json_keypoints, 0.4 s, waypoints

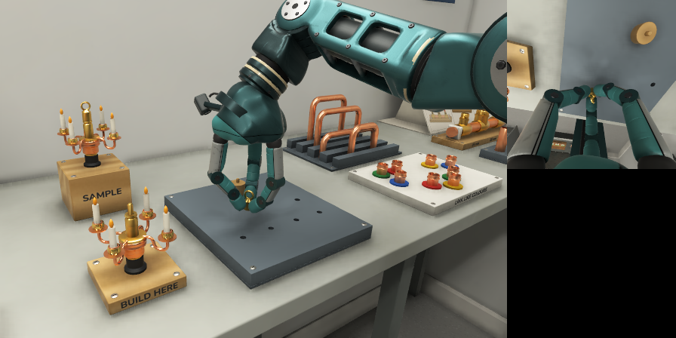R 484 -11 51, 0 -1 -100, -49 -87 0, 7, tips 0 -11 151, 11 6 152, -11 6 152. Camera 164 362 286, 60 -72 -36, -76 -65 4
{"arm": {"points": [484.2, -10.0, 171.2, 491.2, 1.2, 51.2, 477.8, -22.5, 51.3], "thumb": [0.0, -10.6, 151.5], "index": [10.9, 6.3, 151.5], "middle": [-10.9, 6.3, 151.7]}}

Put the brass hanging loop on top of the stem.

{"arm": {"points": [500.6, 71.9, 216.5, 501.2, 81.5, 96.5, 500.8, 61.5, 96.5], "thumb": [0.0, -0.3, 145.9], "index": [-4.4, -2.3, 142.4], "middle": [3.5, -1.6, 142.8]}}
